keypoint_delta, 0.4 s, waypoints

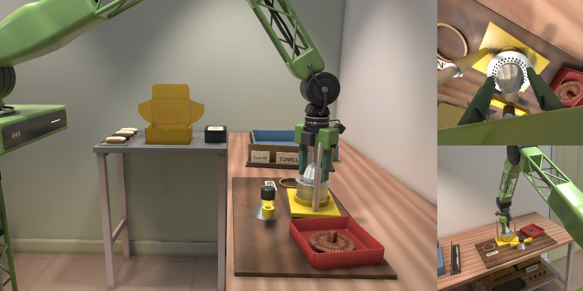R 265 313 923, 0 100 0, 62 0 -78, 63. Base. Camera 1237, 0 24 97, 100 0 0

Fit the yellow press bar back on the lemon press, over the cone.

R490449501504500503497500497 B500500500
